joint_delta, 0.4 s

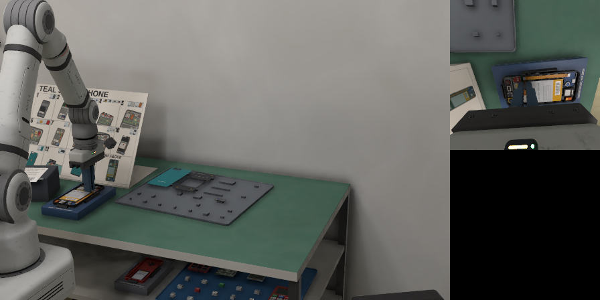R joints -11 25 119 0 36 -81, 501 88 846, 0 0 -100, -100 -3 0, 6. Torso joints 432. Base. Camera -952 -996 1539, 87 39 -31, 41 -91 -1

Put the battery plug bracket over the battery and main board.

R501500500500500495508 B500500500
